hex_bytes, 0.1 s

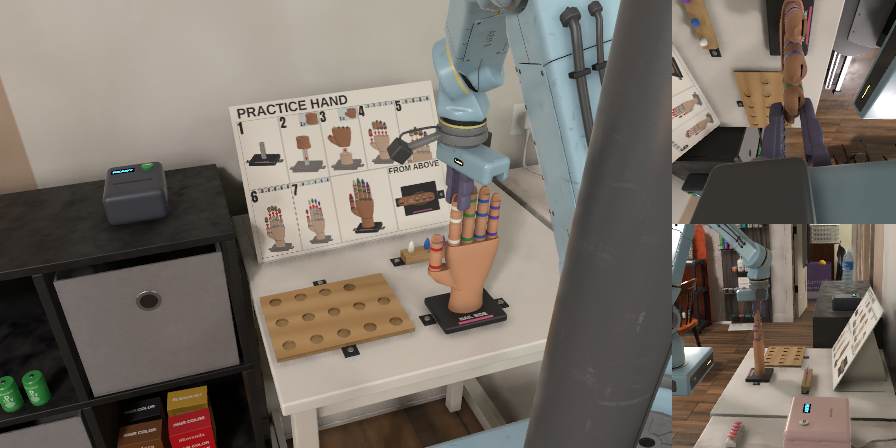R 162 387 719, -1 100 1, 49 2 -87, 14. Base. Camera 608, -2 51 86, 100 3 0

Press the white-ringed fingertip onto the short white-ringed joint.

800800800800800800A9B800800800
